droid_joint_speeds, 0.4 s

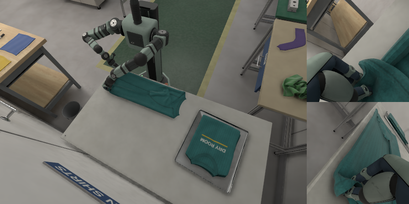R joints 62 60 110 135 56 3 -107, 321 -99 815, 0 6 -100, 11 99 6, 0, tips 13 30 106, 18 42 105, 3 43 106, -11 40 103. L joints 102 0 55 70 22 -25 -86, 515 -104 816, -1 3 -100, -10 99 3, 1, tips 14 -28 104, 18 -42 106, 3 -42 106, -11 -39 103. Torso joints 664. Base. Camera 930 626 1859, -38 -26 -89, -44 89 -8

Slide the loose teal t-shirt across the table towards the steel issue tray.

[0.32, -0.10, 0.08, 0.15, 0.25, -0.11, 0.43, 1.00, 0.000, 0.000, 0.000, 0.000, 0.000, 0.000, 0.000, 0.000, 0.000, 0.000, 0.000, 0.000, 0.14, 0.17, 0.14, 0.17, 0.08, -0.04, 0.00, 1.00, 0.000, 0.000, 0.000, 0.000, 0.000, 0.000, 0.000, 0.000, 0.000, 0.000, 0.000, 0.000, 0.000, 0.000, 0.000, 0.000]
